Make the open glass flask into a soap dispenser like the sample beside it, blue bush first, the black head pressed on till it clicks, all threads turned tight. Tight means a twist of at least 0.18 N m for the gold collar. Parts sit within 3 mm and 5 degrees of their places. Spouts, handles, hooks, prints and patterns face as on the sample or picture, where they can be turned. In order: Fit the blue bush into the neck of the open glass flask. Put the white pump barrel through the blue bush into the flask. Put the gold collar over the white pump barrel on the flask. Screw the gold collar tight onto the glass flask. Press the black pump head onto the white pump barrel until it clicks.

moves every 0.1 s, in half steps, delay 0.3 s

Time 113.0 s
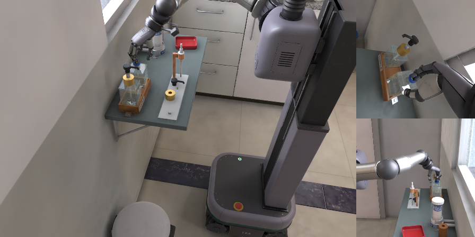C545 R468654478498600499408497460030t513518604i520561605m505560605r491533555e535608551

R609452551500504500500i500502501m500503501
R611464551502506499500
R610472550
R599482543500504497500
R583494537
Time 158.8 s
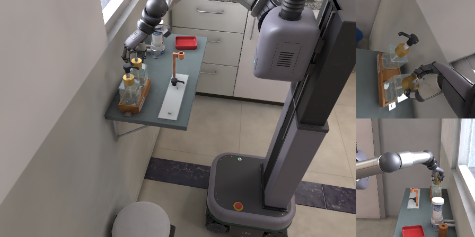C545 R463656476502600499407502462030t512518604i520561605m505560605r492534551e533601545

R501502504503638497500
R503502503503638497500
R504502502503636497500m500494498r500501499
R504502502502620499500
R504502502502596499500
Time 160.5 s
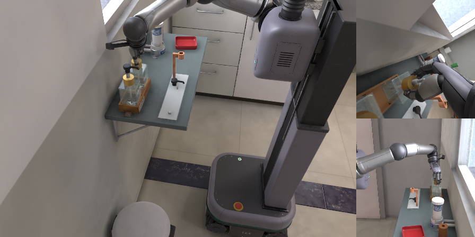C545 R463656476502600498489502599032t512516605i520561606m505561606r492536547e523601504

R504500505497392503500t501496500r500499504
R505500503497382503500r500500505
R505500503497380503500m500501500r500499505
R504500502497380503500r500499504
R501502502497380503500r500499503
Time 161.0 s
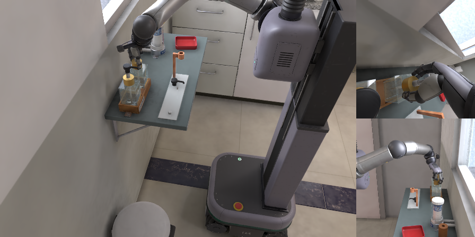C545 R463656476502600498450503587044t512511605i520567606m505568606r492535549e526596513

R501502502497380503500
R503502503497380503500r500500501
R503500503497382503500
R503500503497392503500
R500500503497410503500
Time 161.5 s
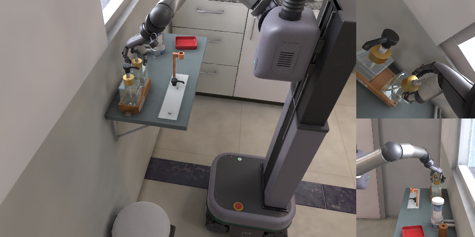C545 R463656476502600498401502514046t513510605i520568605m505569606r492534555e531595535

R500502503497442503500
R501502502498470501500
hold
hold
hold
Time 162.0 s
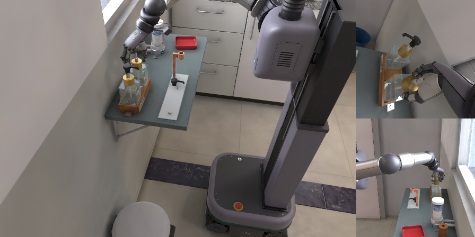C545 R463656476502600498416501446046t513510605i520568605m505569606r492534555e533605547

Rt500503500i500497500m500496500
Rt500512500i500488500m500488500
Rt500505500i500498500m500498500
Rt500501500i500498500m500498500
Rt500501499i499497499m500498499
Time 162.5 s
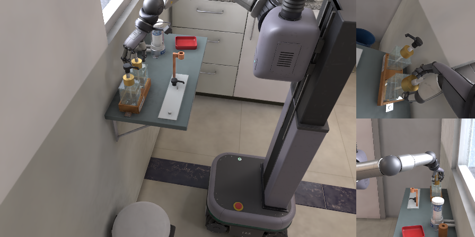C545 R463656476502600498420500440043t513511605i520567606m505567606r492534555e533606547

Rt501510498i499492499m500492498r500500499
Rt501518496i499489498m500489497r500500497
Rt502522495i499488498m500489497
R503500503500502500500i499488497m500491497
R503500503500522500500t502521494m500491497r500500498
R503500503502548499500r500500498e495468473
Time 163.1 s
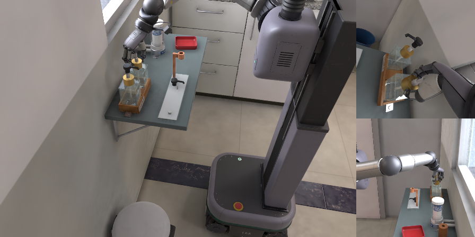C545 R463656476502600498420500440030t513517604i520561605m505560605r492534554e533606547

R504502502502578499500r500500498
R504502502503598497500
R503502500503608500500r500500498
R501500502503612500500
R501500502503602500500
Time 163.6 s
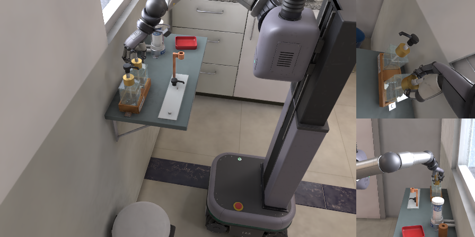C545 R463656476503600498408502460029t512518604i521560605m505559605r492534551e533602545

R503500503502590499500r500501498
R503500503502568499500
R503502503502552499500
R503500503502540499500
R504502502500536500500t504521494r499501499
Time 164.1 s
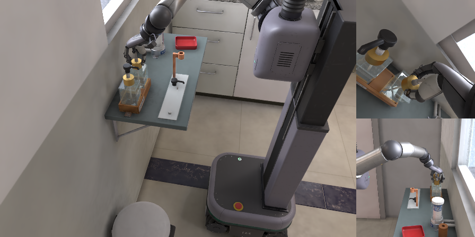C545 R463656476502600498406502535029t512518604i521560605m505559605r492534548e530593530

R503502500500534500500
R501502502500534500500
R501500502499534498500
R503500503500534497500
R503500503502534499500
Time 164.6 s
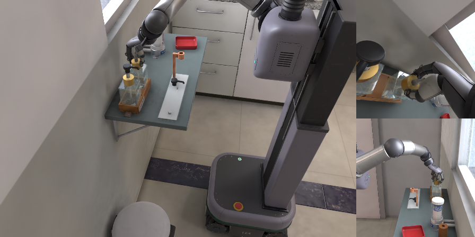C545 R463656476502600498423502564029t512518604i521560605m505559605r491536547e528592522

R503502503502534499500
R503502503500536500500t506521494
R503502503500536500500
R503502503500536500500
R503500503500534500500
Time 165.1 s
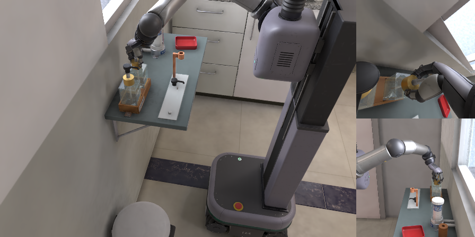C545 R463656476502600498442503581029t511518604i521560605m505559605r491536546e526594515

R503500503500528500500
R503502503500520500500
R503502503500514500500t509521494
R503500503500512500500
R503500503500514500500
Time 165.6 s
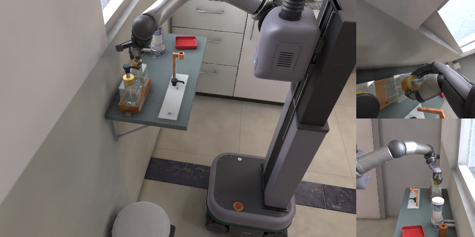C545 R463656476502600498464503593029t510518604i521559605m505559605r491536546e525597510

R501500502502514499500t511521494i497489497
R501502502500514500500
R501502502500512500500
R503502503500512500500
R503502503500498500500
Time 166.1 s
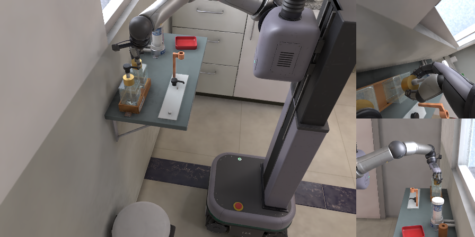C545 R463656476502600498474502596029t509518604i521559605m505559605r491536546e524598507

Rt512522494m499490497
hold
hold
hold
R501500502t509517496i499491498m500493498
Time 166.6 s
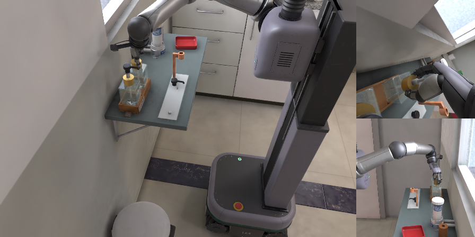C545 R463656476502600498477502597029t510518604i520559605m505559605r491536546e524598506

Rt503506499i499497499m500498499
R501498502t500499500i500501500m500501500
Rt500498500i500502500m500502500
R503496503t501497500i500503500m500503500
R504492502t501496500i500504500m500504500
R505472503t502494500i500506500m500506500r500499504
R507448505t502496500i500504500r501498506
R519430507502496499500t502498500r501498506
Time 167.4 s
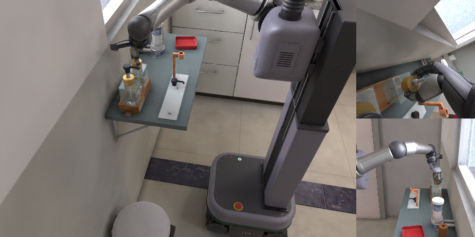C545 R463656476502600498476502597034t510515604i520562605m505562605r491536546e524598506

R536432508502492496500t501500500r500499505
R562478510503484495500m501500500r500500504
R580534515506480492500
R588580516506478492500
R588598516508478491500
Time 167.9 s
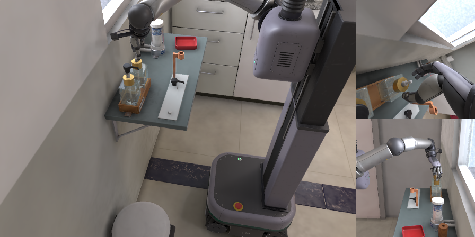C545 R465645476503600499474502597044t512510604i520567605m505568605r492534553e527593508

R585604515505478490500
R584602514506478489500
R576590513505480490500
R567572510505482493500
R550546509503488495500
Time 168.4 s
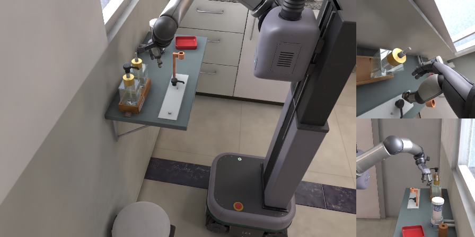C545 R481656479507600504461499592044t512511604i520567605m506568605r492534555e529590518

R536524508502492496500
hold
R508502503
hold
hold
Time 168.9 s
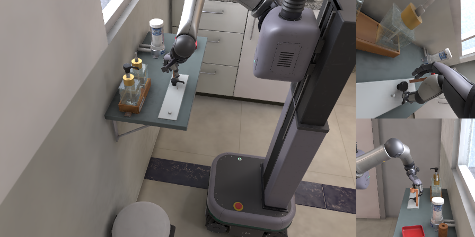C545 R496673481512599509448499586044t512511604i520567605m506568605r492534555e528592521

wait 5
R501516504
R501530504
R501538504
R500534503
R501526502
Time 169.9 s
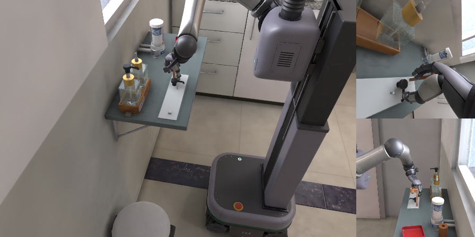C545 R497673481513599509448499585044t512511604i520567605m506568605r492534555e528593521

R501520502
hold
hold
R503502503
hold
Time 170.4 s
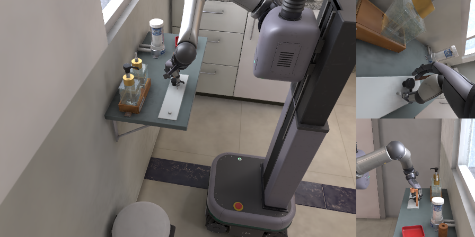C545 R497680482513599509448499585044t512511604i520567605m506568605r492534555e526596519

hold
Rt500505500i500496500m500496500
Rt500512500i500488500m500488500
Rt500512500m500488500
Rt500511500i500488500m500488500
Rt500509500i500495500m500495500
Rt500499500i499500500m500499500
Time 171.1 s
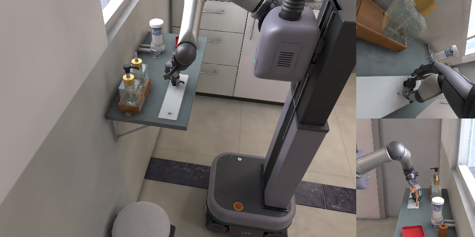C545 R497680482513599509448499585031t512517604i520560605m506561605r492534555e526596519

Rt501504498i499499499m499498498
Rt501510497i499496499m499495498r500500497
Rt502514496i499494498m499493497
R501500502
R501492502t501513497i499492498m500493498r500500498
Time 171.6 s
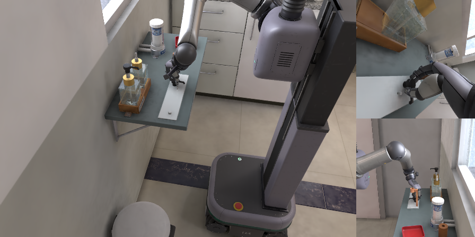C545 R497680482513599509448499585021t512522604i520555605m505555605r492534555e526596519

R498472501r500500498
R497446500501498502500r500500498
R488416495t500513496i499493498r500500498
R477396489500496500500
R461386483500494500500i499494498r500500498
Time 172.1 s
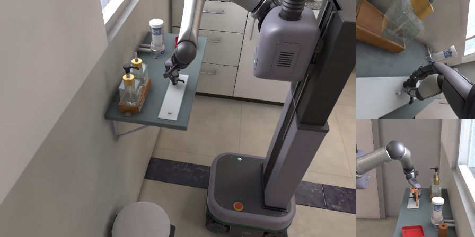C545 R497677481513599509448499585018t513523604i520554605m505554605r492534551e526595520

R449388484500494500500
R434394486500494500500
R423402488500494500500m500493497r500501498
R411414493500494500500
R405424495498494501500
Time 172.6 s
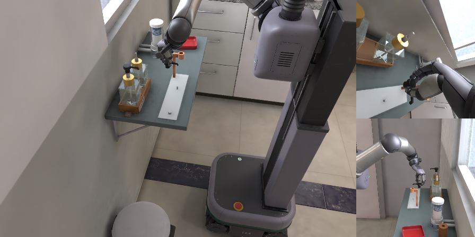C545 R491657479512599510445499584018t512523604i520554605m505554605r492534549e531587520

R408446498498494501500
R419466499
R442488500501496502500
R464502502
hold
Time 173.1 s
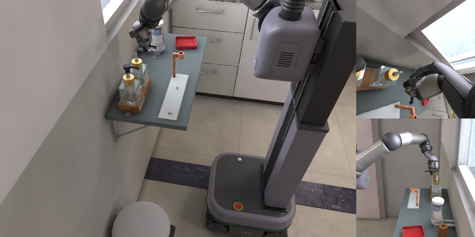C545 R470637476512599510441499581018t512523604i520554605m505554605r492535547e531587512

hold
R503502503
hold
hold
hold
hold
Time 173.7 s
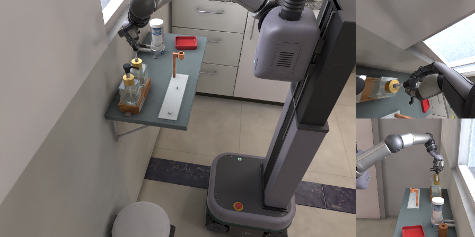C545 R463637476512599510440499580018t512523604i520554605m505554605r492535547e528590507

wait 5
R505502503
hold
hold
hold
R504506505495502504500t499513496r500501500
R504510505492504507500
R504514505492504507500
R503516503
R503516503
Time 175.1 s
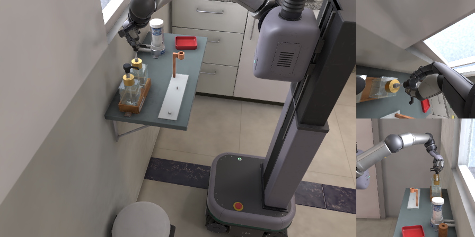C545 R463637476511599510441499580018t512523604i520554605m505554605r492535547e528590508

R503516503
R503512503
Rt502513496
hold
hold
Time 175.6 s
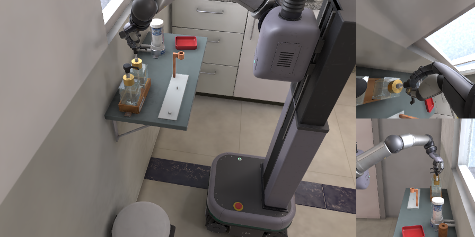C545 R463640476509599507442500582018t511523604i520554605m505554605r492536547e528590510

hold
R504506502t503519494i499491497m500490496
R504510502t503521493i499490497m500489495
R503516503
R503518503t503521493
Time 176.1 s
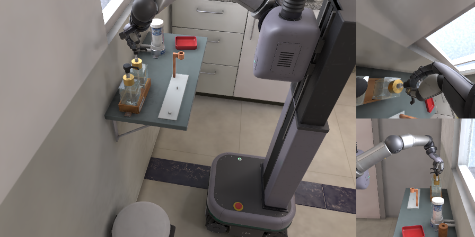C545 R463641476509599507442500582018t511523604i520553605m505554605r492536547e528591510

R503522503
R503522503
R503524503m499489496
R503528503499500498500
R501530502
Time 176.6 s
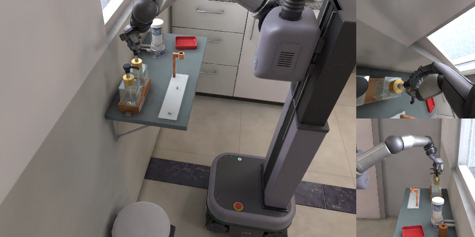C545 R463642476508599507442499581018t511523604i520553605m506554605r492536547e528591510

R501532502
R503532503
R503536503
R500504503499500498500
hold
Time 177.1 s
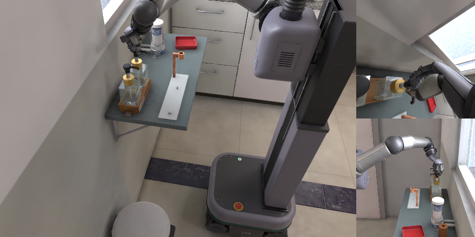C545 R463644476508599506442499582018t511523604i520553605m505554605r492536547e527592510

Ri498490497m500490496
Rt502517494
hold
Rm499490496
hold
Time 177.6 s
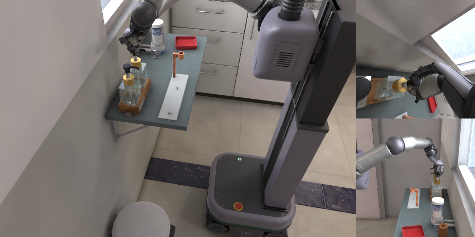C545 R462645476508599506442500582011t512528603i520551604m505551604r492536547e527592510

R504500502502500499500
R508504501
R511508501
R510510502
R507508502
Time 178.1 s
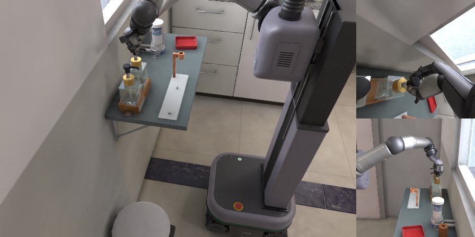C545 R463644476508599506442500582011t512527603i520551605m505551605r492536547e527592510

hold
hold
hold
hold
R505502503500508500500
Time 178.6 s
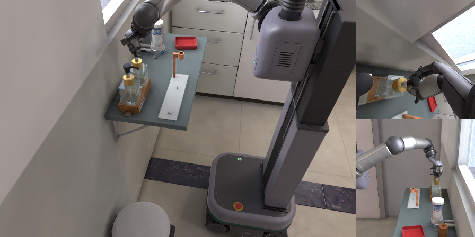C545 R464646476509599507442500582011t512527603i520551605m505551605r492536547e527592510

R505502503500516500500
R505502503500524500500
R504502502500522500500
R504502502500516500500t502518494i498490497m500489495
hold
hold
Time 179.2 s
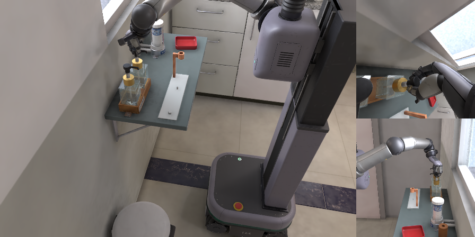C545 R464646476509599506450499587011t511527603i520551605m505551605r492536547e527593509

hold
Rt501509498i499495499m499495498
Rt500501500i500501500m499500500
Rt500499500i500502500m500501500
Rt500498500i500503500m500503500
Rt500496500i500503500m501504500
Rt501491500i500509500m500509500r500499502
Rt501483501i500519500m500517500r500499504
